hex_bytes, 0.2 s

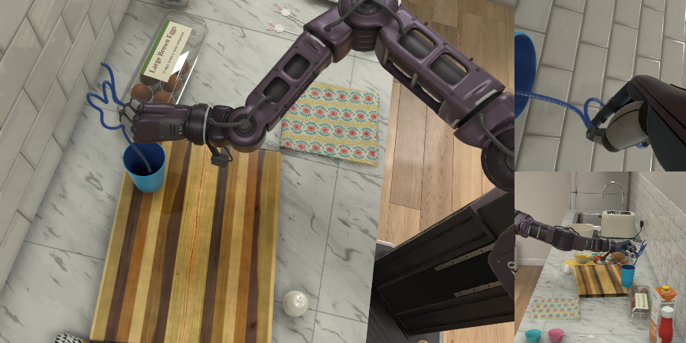R -131 655 377, -69 39 61, -72 -35 -60, 0, tips 12 32 104, 14 44 105, 6 38 53, -8 34 48, -18 34 44. Camera 852, 12 91 40, 99 -13 0

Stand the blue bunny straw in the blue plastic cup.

8E47AF83C800800800FFF800800800800800800800800800800800800800800800
